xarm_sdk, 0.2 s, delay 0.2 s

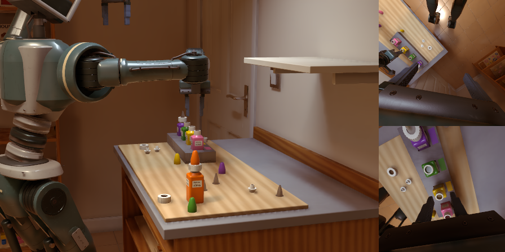R 517 -243 1026, 1 0 -100, 73 -69 0, 40. L 412 60 1359, 0 0 -100, 0 100 0, 110. Base. Camera -931 -1433 1320, 75 63 -18, 64 -77 0
right.set_servo_cartesian([517.4, -242.6, 1026.3, 179.8, -0.5, 46.7])
right.set_gripper_position(311)
left.set_servo_cartesian([411.8, 59.8, 1359.2, -179.9, 0.0, 180.0])
left.set_gripper_position(850)
base.move(0.0, 0.0, 0.0)

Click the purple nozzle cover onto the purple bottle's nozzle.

right.set_servo_cartesian([462.3, -328.5, 1010.1, 179.7, -0.3, 63.6])
left.set_servo_cartesian([411.8, 59.8, 1359.1, -180.0, 0.0, 180.0])
base.move(-0.3, 0.1, 0.0)
